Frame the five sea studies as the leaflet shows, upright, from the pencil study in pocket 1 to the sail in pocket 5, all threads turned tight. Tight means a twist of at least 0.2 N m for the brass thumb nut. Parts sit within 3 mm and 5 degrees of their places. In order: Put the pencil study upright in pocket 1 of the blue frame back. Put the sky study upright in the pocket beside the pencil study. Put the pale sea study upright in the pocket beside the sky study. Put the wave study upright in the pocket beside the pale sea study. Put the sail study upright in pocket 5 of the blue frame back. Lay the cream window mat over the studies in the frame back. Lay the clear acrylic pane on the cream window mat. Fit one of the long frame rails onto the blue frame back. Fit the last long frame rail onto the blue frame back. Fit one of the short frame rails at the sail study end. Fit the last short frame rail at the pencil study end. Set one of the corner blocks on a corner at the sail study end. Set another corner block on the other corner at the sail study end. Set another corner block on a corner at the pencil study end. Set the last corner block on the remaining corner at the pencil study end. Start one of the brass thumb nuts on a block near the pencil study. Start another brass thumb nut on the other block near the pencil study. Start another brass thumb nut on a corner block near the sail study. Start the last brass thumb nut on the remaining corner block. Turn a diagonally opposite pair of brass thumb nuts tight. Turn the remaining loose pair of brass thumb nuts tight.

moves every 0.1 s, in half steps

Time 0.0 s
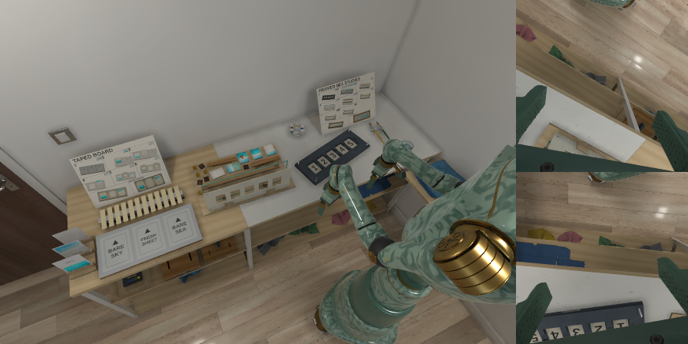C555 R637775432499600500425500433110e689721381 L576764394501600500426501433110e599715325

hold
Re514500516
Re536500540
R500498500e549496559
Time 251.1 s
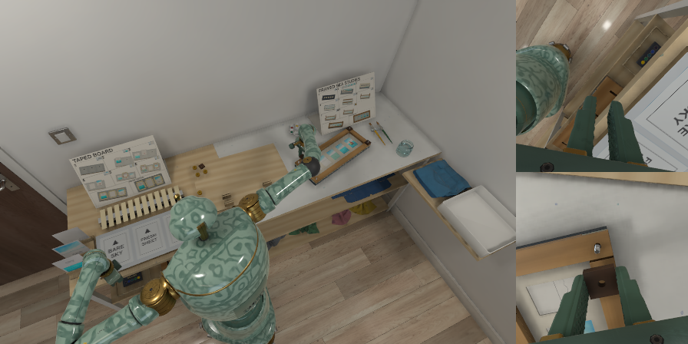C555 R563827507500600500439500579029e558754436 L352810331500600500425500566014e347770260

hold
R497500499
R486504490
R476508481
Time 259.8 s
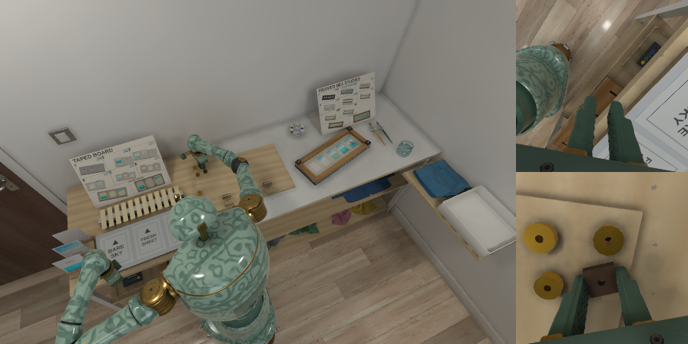C555 R414841502500600500435500576029e477790465 L352810331500600501425500566014e347769260

hold
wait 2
R506474498
R518450498
R559448492
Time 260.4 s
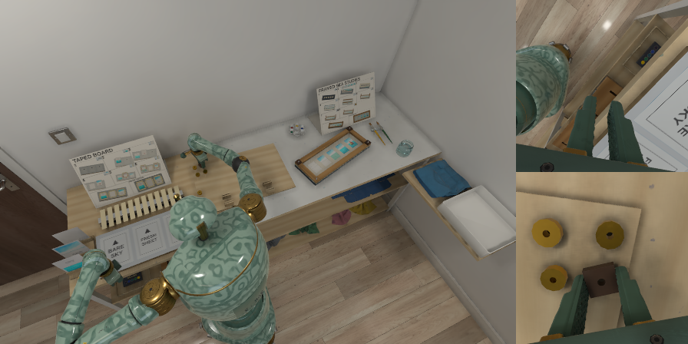C555 R416836501500600501435500576029e479788466 L352810331500600500425500566014e347770260

R603464485498502501500
R629480482
R634488482497502499500
R636492482
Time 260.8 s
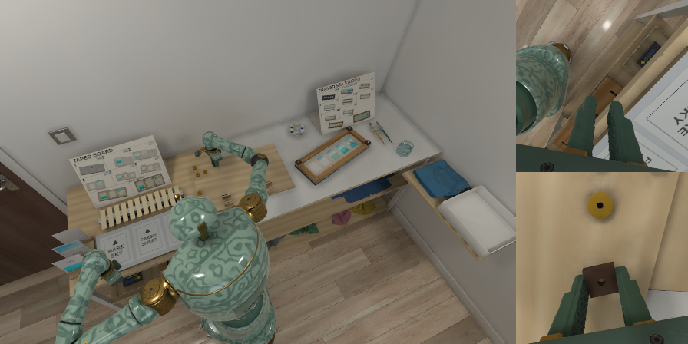C555 R436832499499600501436499577029e505786467 L352810331500600501425500566014e347769260

R635492480
R637490479
R636490482
R638490481497502499500
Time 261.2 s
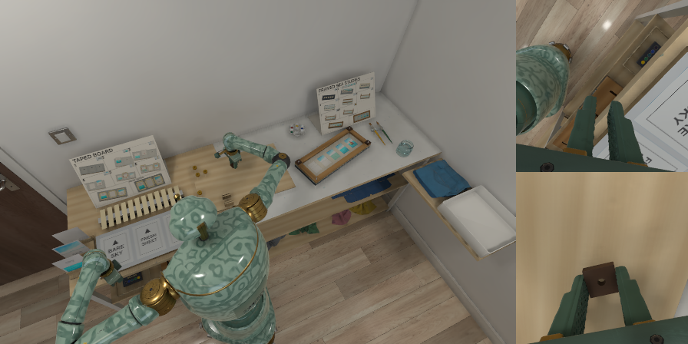C555 R467830494500600501436499577029e532777460 L352810331501600501425500566014e347769260

R638490481
R637490479
R638490481
R636490482
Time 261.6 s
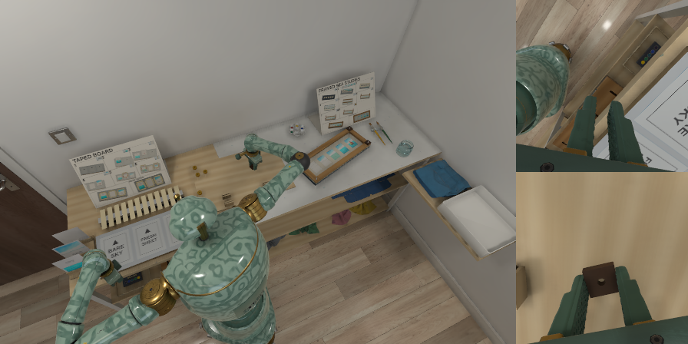C555 R495828490500600500437500577029e551758446 L352810331500600501425500566014e347769260

R636490482500502500500
R635490480
R635490480e537462423
R634492482499502498500e532478429
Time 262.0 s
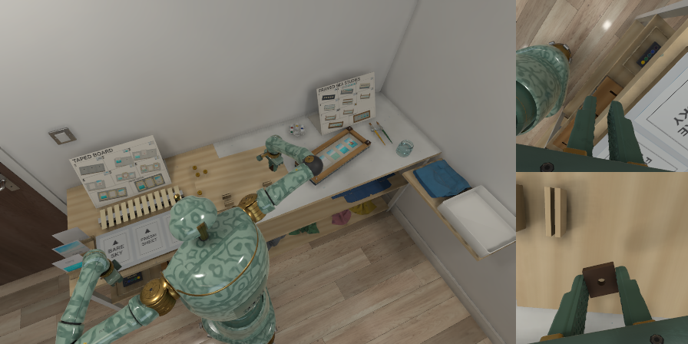C555 R523827486499600500437499578029e560745429 L352810331500600501425500566014e347770260

R636492482e528486435
R635492480e524492441
R635492480e521500446
R633494481e518508455
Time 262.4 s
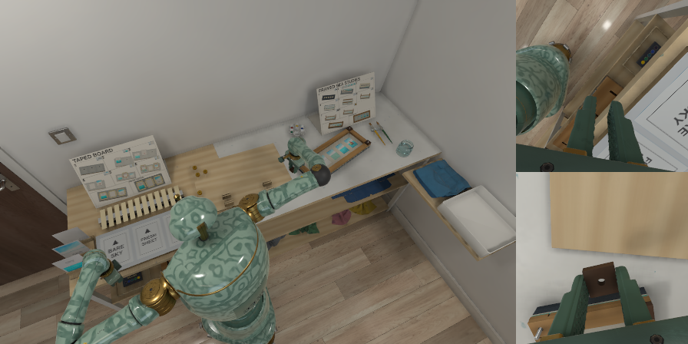C555 R551825482499600500438499579029e565744416 L352810331500600501425500566014e347770260

R633496481499502498500e515514465
R629498482e512520474
R624500484e510522486
R595506488e509524495
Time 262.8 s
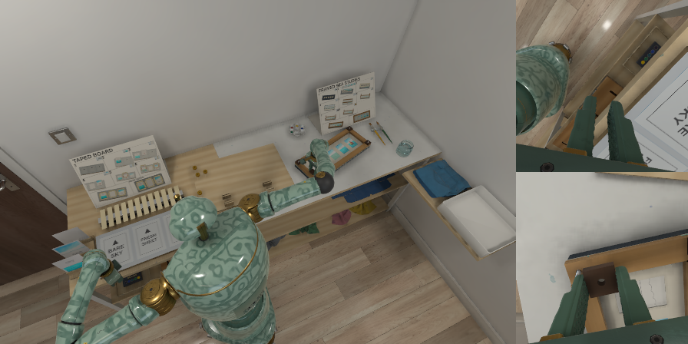C555 R579825479499600500439500579029e568748410 L352810331500600501425500566014e347770260

R561512491
R527510497
hold
R502500499
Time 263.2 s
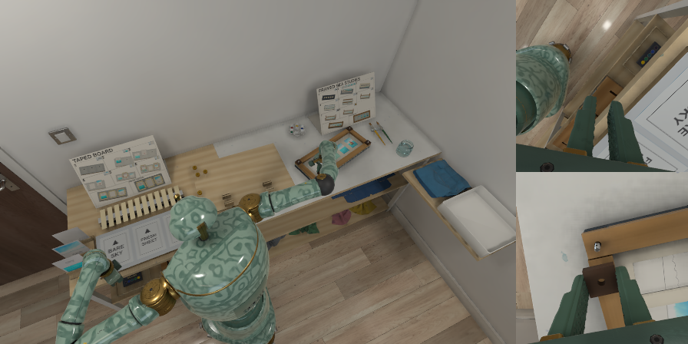C555 R587827477500600500439500579029e569750410 L352810331500600500425500566014e347770260

hold
R497500499
R486502490
R474506481
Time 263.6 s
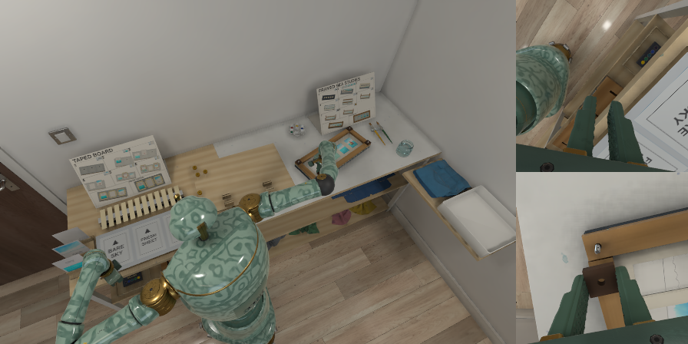C555 R586827477500600500439500579029e569750409 L352810331500600500425500566014e347770260

R472510480500502500500
R478512485
hold
R497502497
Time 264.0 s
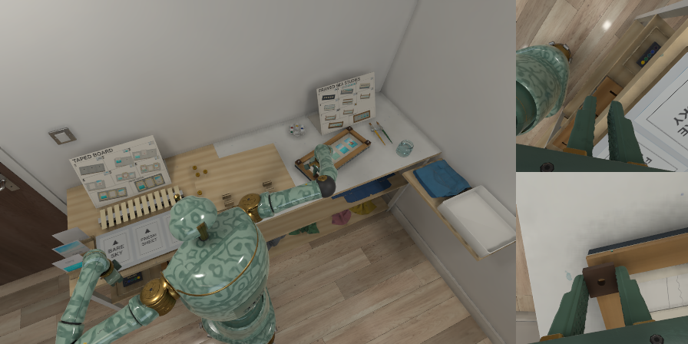C555 R581829474501600500439500580029e569748407 L352810331500600500425500566014e347770260

hold
hold
R501502502
R501506502
R501508502
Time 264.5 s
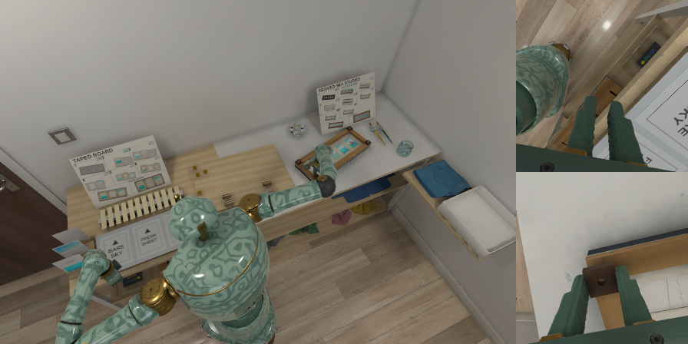C555 R581830474500600500439500580029e569749407 L352810331500600500425500566014e347770260

R500508500
R500506500
R499506498
hold
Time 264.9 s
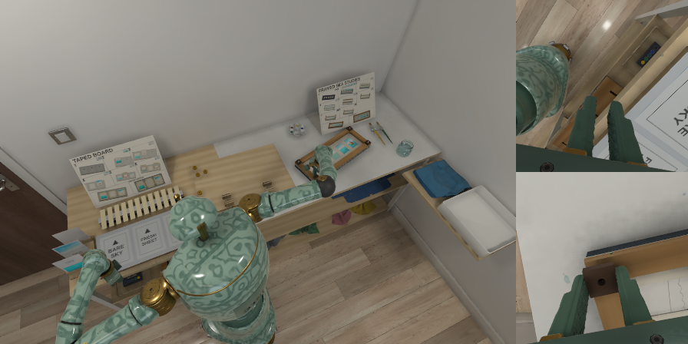C555 R581831474500600500439500580029e569749407 L352810331500600501425500566014e347770260

R499504498
R499504498498500501500
hold
R499502498
R499498498
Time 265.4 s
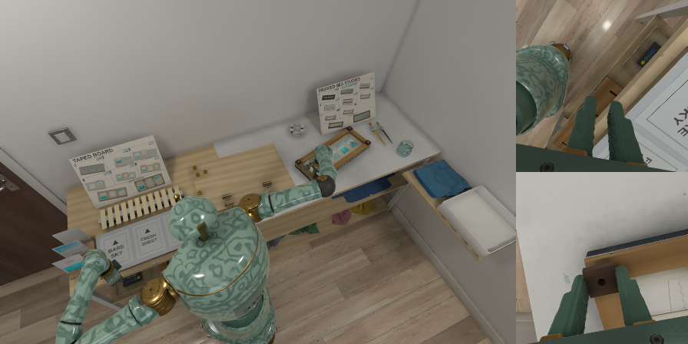C555 R581831474501600500440501580029e569749407 L352810331500600500425500566014e347770260

R499492498
R501492497
hold
R502502499
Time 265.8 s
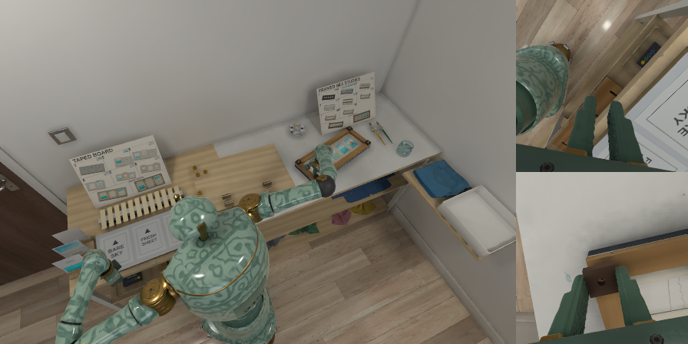C555 R581830474500600499439501580029e569749407 L352810331500600500425500566014e347770260

R502508499
R500510500
R500508500
R500506500
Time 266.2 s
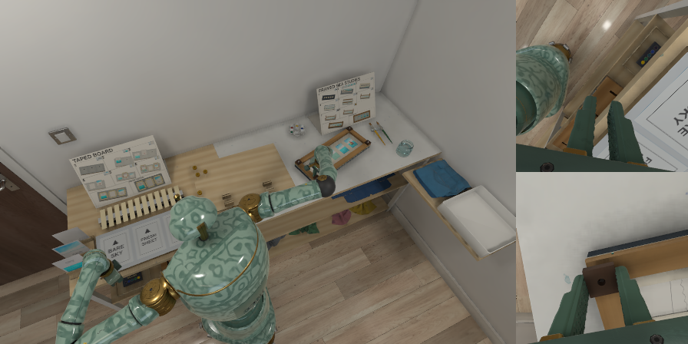C555 R582832474500600499439501580029e569749408 L352810331500600500425500566014e347770260

hold
hold
hold
R500504500
R500508500
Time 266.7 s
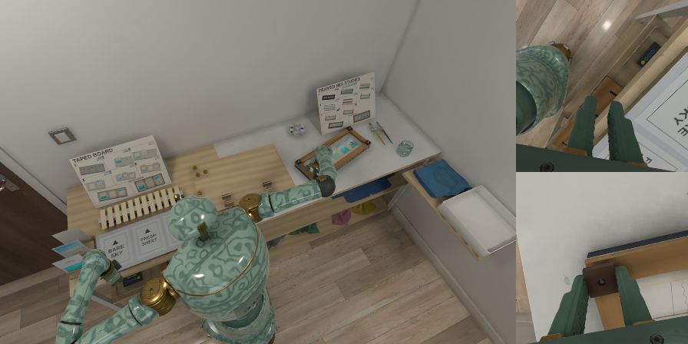C555 R582833474500600499439501580029e569750408 L352810331500600500425500566014e347770260

R500512500
R500512500
hold
hold
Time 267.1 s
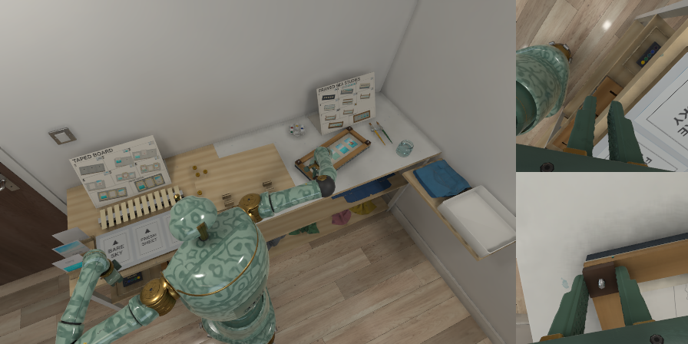C555 R582835474500600500439500580029e569751408 L352810331500600501425500566014e347770260

R499502498500500500510
R499502498500500500509
R498502501
hold
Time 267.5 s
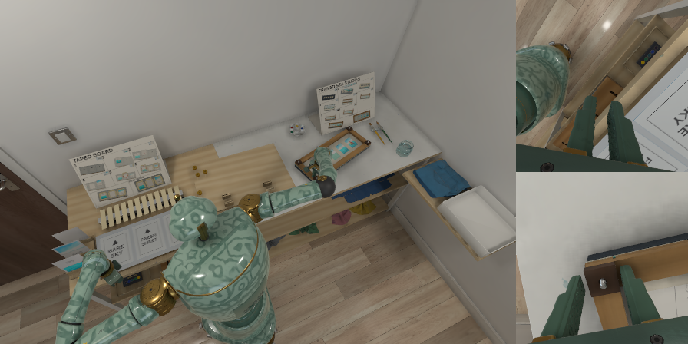C555 R582835473500600500439500580038e570751408 L352810331500600501425500566014e347770260

hold
hold
R494474502500498500500
R482450502500494500500e497480491
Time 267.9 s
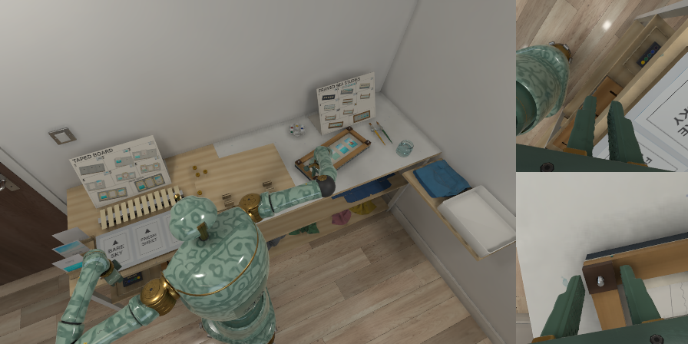C555 R581831474500600500439500579038e569750408 L352810331500600500425500566014e347770260

R442452504500482500497e495476491
R399472508500470500500e494478502
R375488512498464501500e493484515
R368498511498464501500e492492526
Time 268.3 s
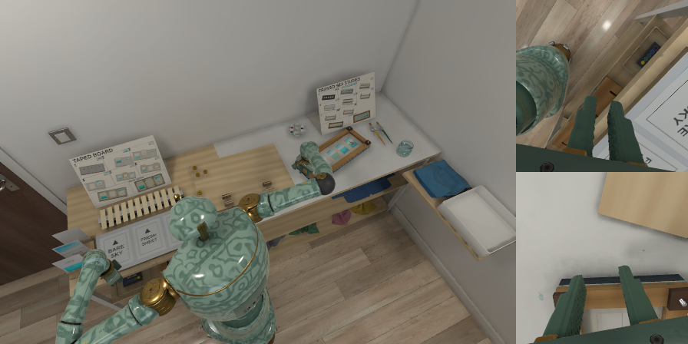C555 R563826475501600500426501567035e568745408 L352810331500600500425500566014e347770260

R366502511500462500500e490498538
R366502511500462500500e487502547
R364502510499462503500e484508557
R365502509499464503500e480514564
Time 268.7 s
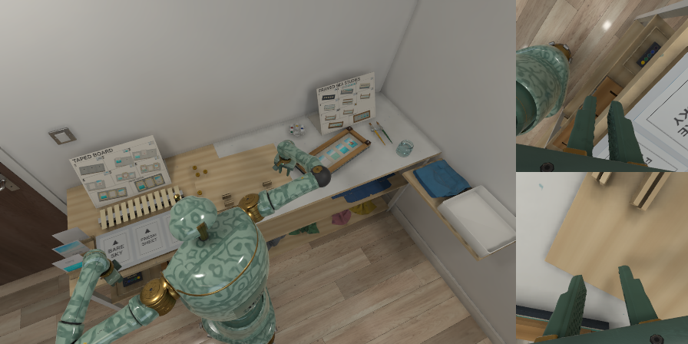C555 R535826478501600500410501544035e565745417 L352810331500600500425500566014e347770260

R366502511501464502500e477522572
R366502511501464502500e469532579
R366502511501464502500e462540584
R366502511498464501500e453552589
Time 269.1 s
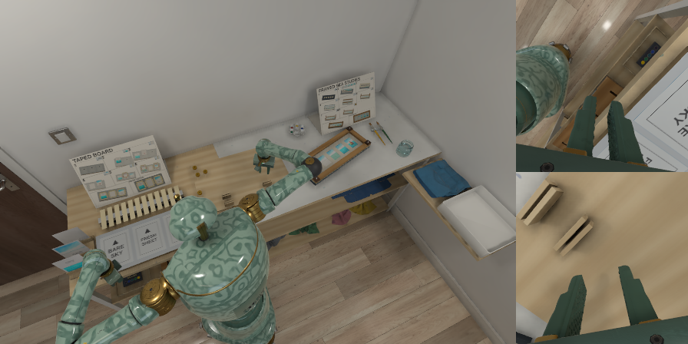C555 R504827480501600500401501517035e559751433 L352810331500600500425500566014e347770260

R366500511498464501500
R366502511501464502500
R366502511501464502500
R367502509501464502500
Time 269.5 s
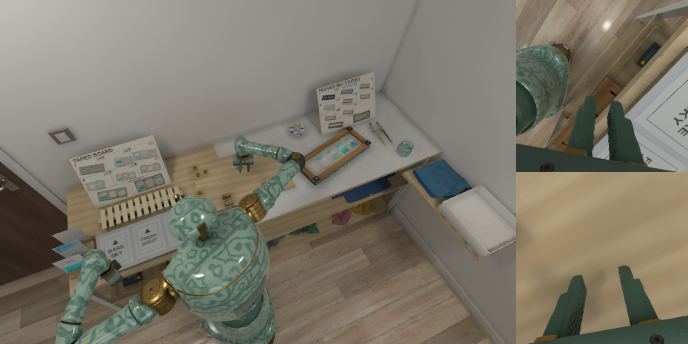C555 R476827483501600499400501490035e545766452 L352810331500600500425500566014e347770260

R368502511501464502500
R365502509501462502500
R365500509500462500500e375550548
R368500511502464499500e373536536
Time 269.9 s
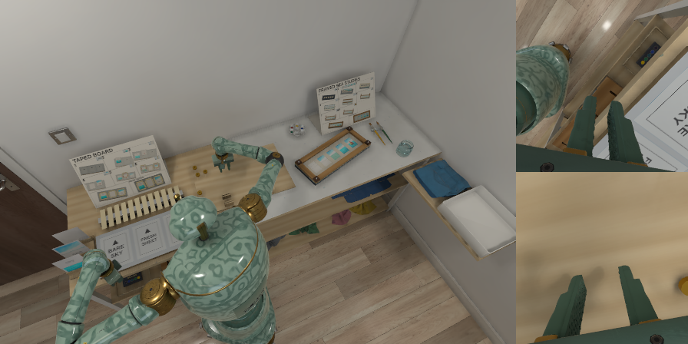C555 R448827485501600499407500464035e521780465 L352810331500600500425500566014e347770260

R371500512503464501500
R378504509501466502500
R407508507501474502500
R438514505503484501500
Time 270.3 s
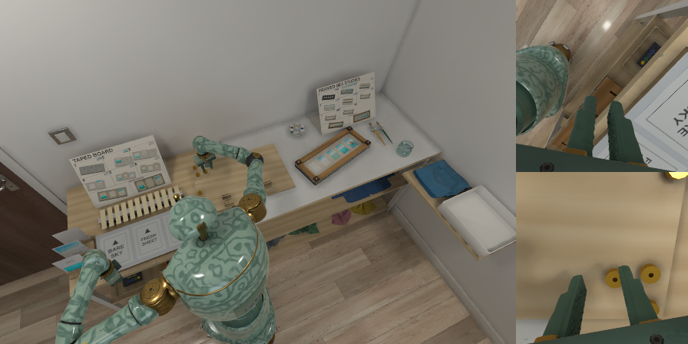C555 R425828487501600499417500445035e496785468 L352810331500600500425500566014e347770260

R473512503503492501500
hold
hold
hold
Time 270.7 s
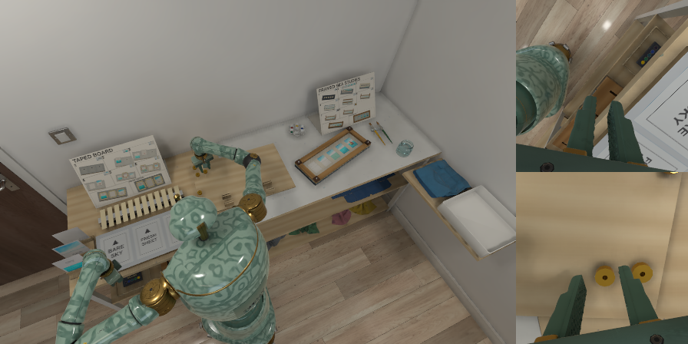C555 R423829487500600500418500443035e492787468 L352810331500600500425500566014e347770260

R495516510
R490532519
R488540519
R491538516
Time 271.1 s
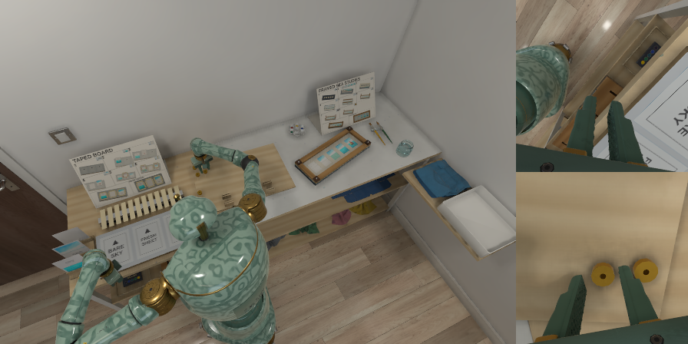C555 R421836490500600500418500443035e490789467 L352810331500600500425500566014e347770260

R495534510
R499528504
R501520502
R500514500
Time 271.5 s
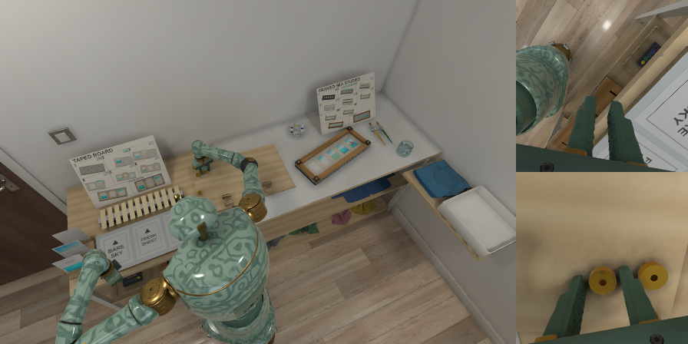C555 R421841491500600500418500443035e488792466 L352810331500600500425500566014e347770260

hold
hold
R502504499
R502504499500500500465
hold
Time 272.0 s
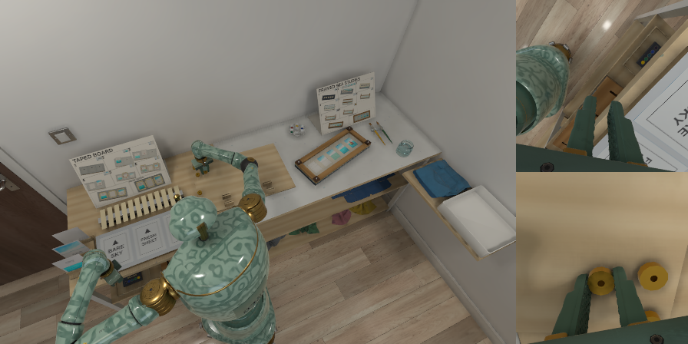C555 R421841491500600500418500443024e489793466 L352810331500600501425500566014e347770260

hold
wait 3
R504480501500498500500
R515456501500490500500
R554446502500466500500
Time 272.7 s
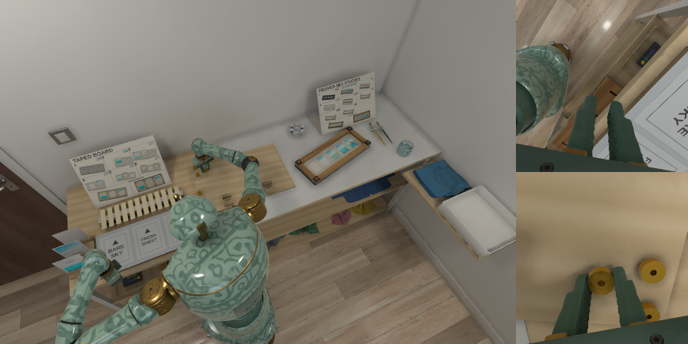C555 R423836492500600500422500438024e490791467 L352810331500600500425500566014e347770260

R596460502499444498500
R620476504497434499500e610494493
R631486505497430499500e617492484
R631490505499428498500e617478478
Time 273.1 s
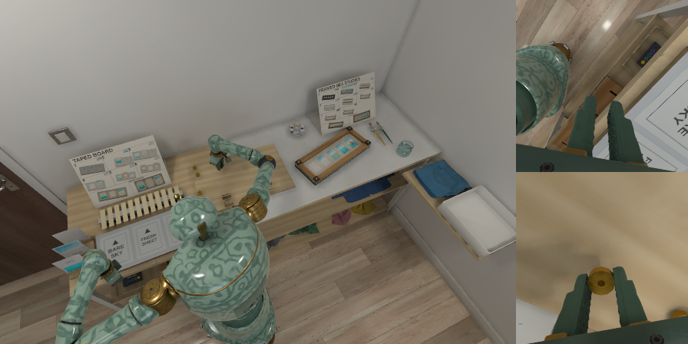C555 R448831492499600500459500409024e511788466 L352810331501600501425500566014e347770260

R633490504499428498500
R630490503499428498500
R633490504499428498500
R634488506499428498500
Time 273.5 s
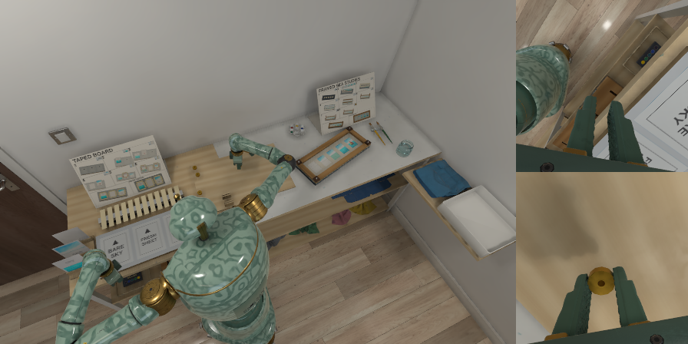C555 R475830493500600500510500400024e535777458 L352810331501600501425500566014e347769260

R631488505500430500500
R627488504500430500500
R627488506500428500500e547402441
R632488506499428498500e541430441
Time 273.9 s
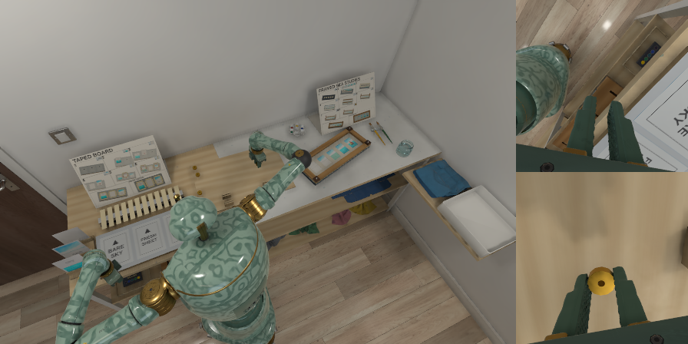C555 R498828494500600500552500414024e549753446 L352810331500600501425500566014e347770260

R631490505499430498500e537452442
R630490503499430498500
R631490505500428500500
R631490505500428500500
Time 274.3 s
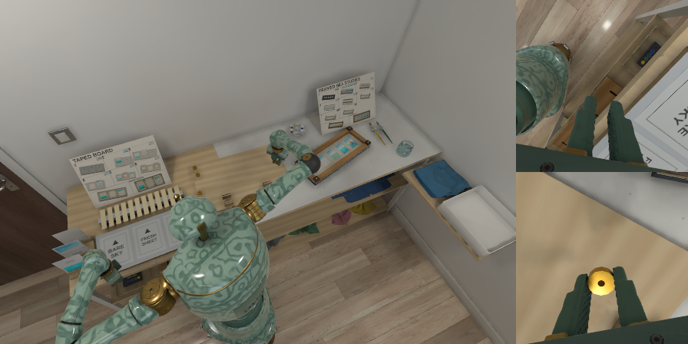C555 R529826495499600500590501456024e557746434 L352810331500600501425500566014e347770260

R630492503499428498500
R626494502499430498500
R618496503499434498500
R590506502499450498500
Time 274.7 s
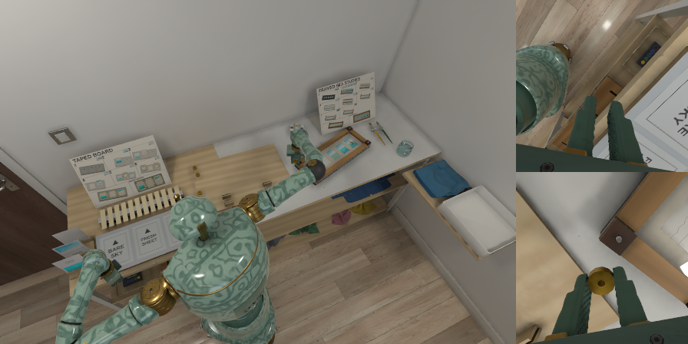C555 R554825496499600500600501502024e562748427 L352810331500600501425500566014e347770260

R558514503501468497500
R527510503501482497500
hold
hold
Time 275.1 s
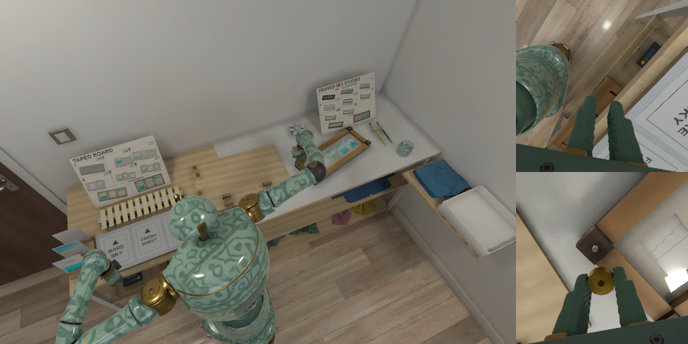C555 R560827496500600500599500513024e563751427 L352810331500600500425500566014e347770260

R499500498
R501500502
R497504516499502503500
R493508528
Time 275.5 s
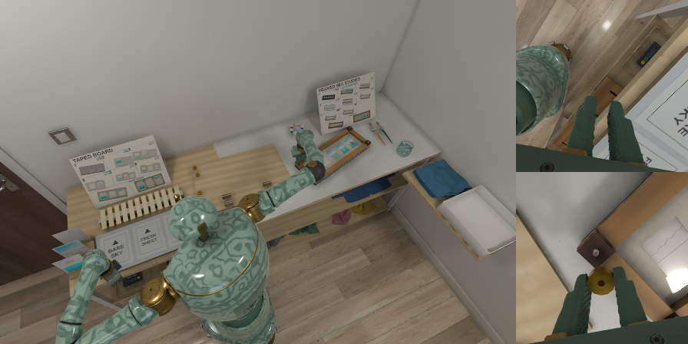C555 R559828498499600500599501513024e562751428 L352810331500600501425500566014e347770260

R494510530
R495510523
R498506511
hold
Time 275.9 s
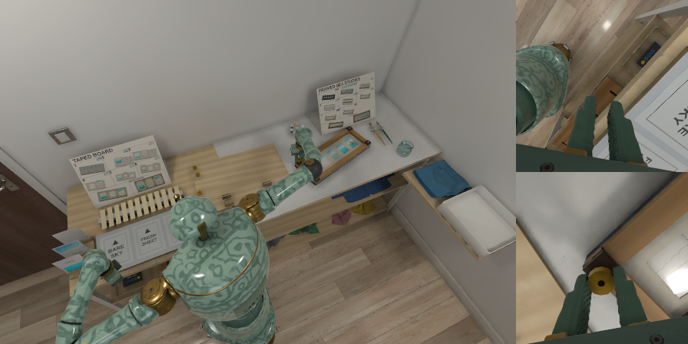C555 R558830502499600500599501512024e560754433 L352810331500600500425500566014e347770260

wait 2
R501502502
R503506501
R503510501
R500510500
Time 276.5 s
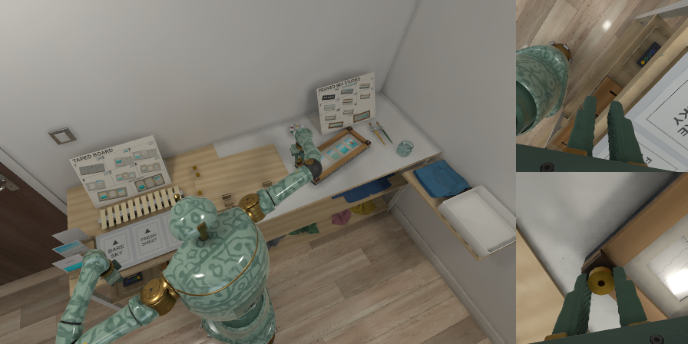C555 R559831503499600499599501513024e560755433 L352810331500600500425500566014e347770260

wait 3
R500502500
hold
R500504500
hold
hold
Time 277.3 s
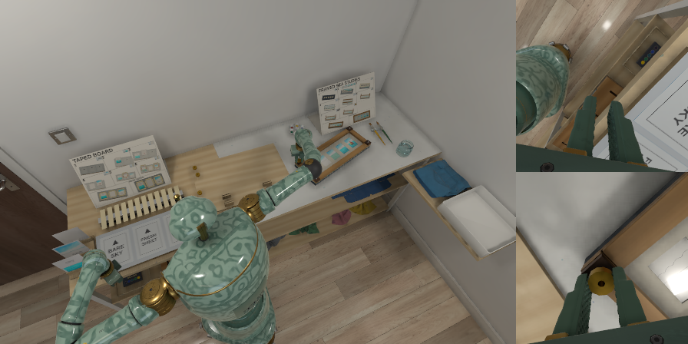C555 R559832503499600500599501512024e560755434 L352810331500600501425500566014e347770260

R500502500500548500500
R498502501500596500500
R498502501500618500500
R498502501500616500500
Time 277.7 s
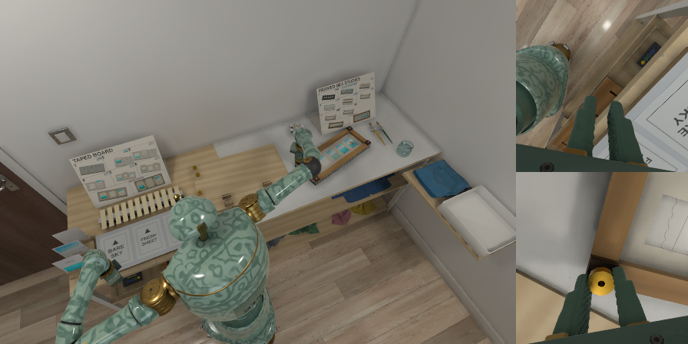C555 R558832503499600500586501450024e559752435 L352810331500600500425500566014e347770260

R498502501500618500500
R498502501500618500500
R498502501500618500500
R501502502500618500500
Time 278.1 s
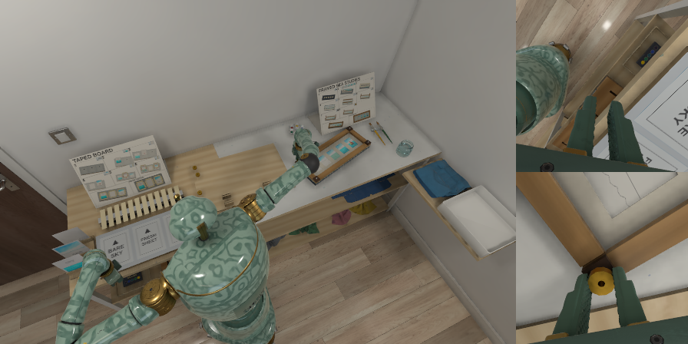C555 R558832503499600500529500404024e556748436 L352810331500600500425500566014e347770260

R501500502500620500500
R501500502500618500500
R501500502500618500500
R500500500500616500500
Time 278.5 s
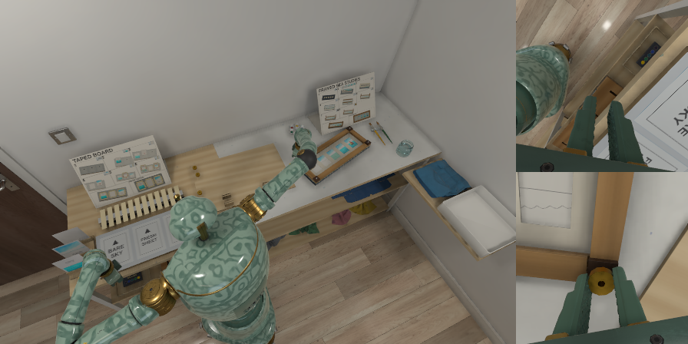C555 R558832503499600500447500415024e553744439 L352810331500600500425500566014e347770260

R500500500500618500500e491492510
R500500500500618500500e498500505
R500500500500618500500e501504502
R502500499500618500500e502504499
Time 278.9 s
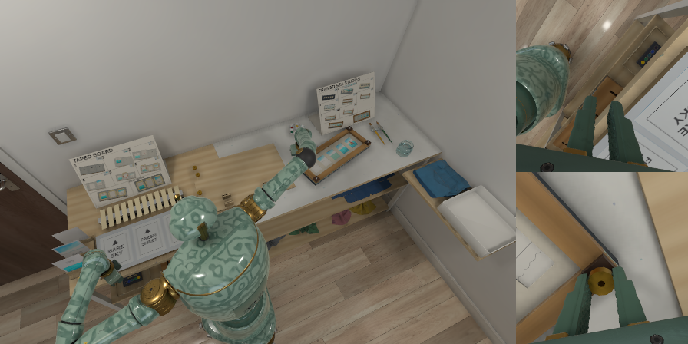C555 R558832504500600500401500485024e552743440 L352810331500600500425500566014e347770260

R502500499501620502500e502502499
R501500497501618502500e500498500
R499500498500616500500e498498501
R499500498500618500500e502502499
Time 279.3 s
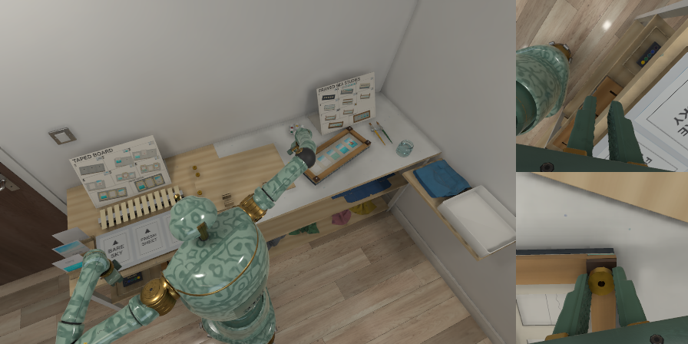C555 R559832503500600500431500573024e552743440 L352810331500600500425500566014e347770260

R499500498501618502500e504502499
R499500498501620502500e500498500
R499500498500618500500e500500500
R497500499500618500500e503502497
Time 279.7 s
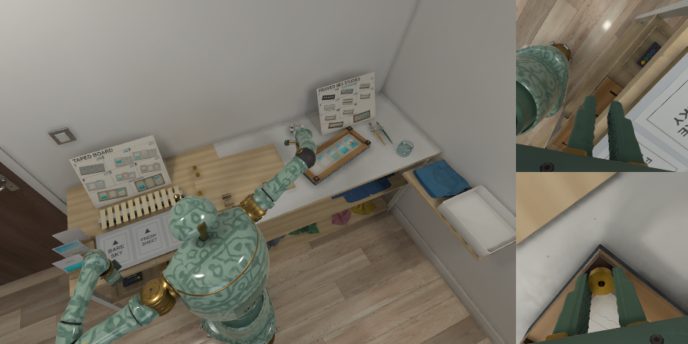C555 R559832503500600500511501599024e552743440 L352810331500600500425500566014e347770260

R497500499500618500500
R497500499500610500500
R497500499500570500500
R498500501500528500500
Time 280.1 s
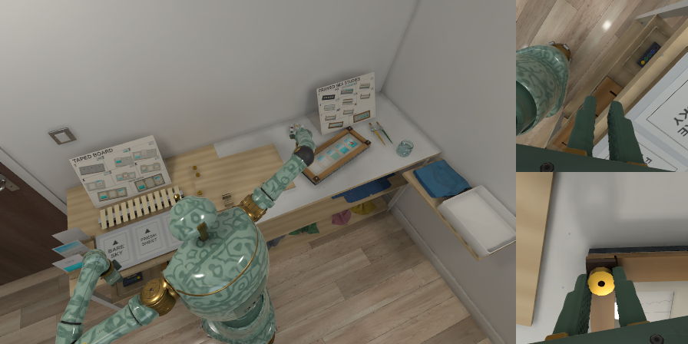C555 R559832503500600499566501575024e550741441 L352810331500600500425500566014e347770260

hold
hold
R498496501
R498492501
hold
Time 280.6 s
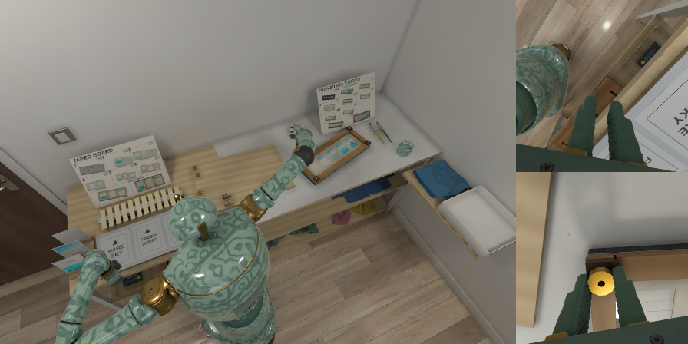C555 R559832503500600499568501573024e550740441 L352810331500600500425500566014e347770260

hold
R498494501501498502513
R498496501
hold
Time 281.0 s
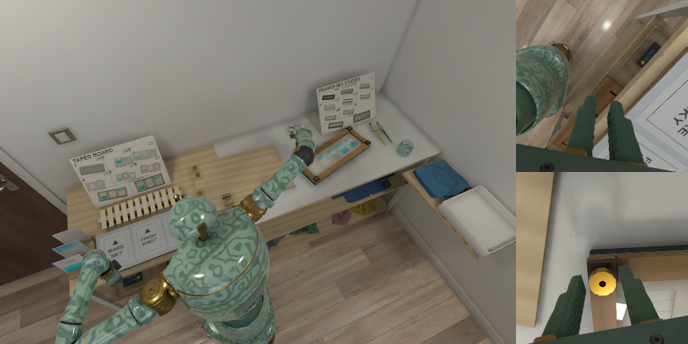C555 R559832503499600500568501574037e550740441 L352810331500600501424500566014e347770260

R502502499
hold
hold
hold
R493478498500490500500
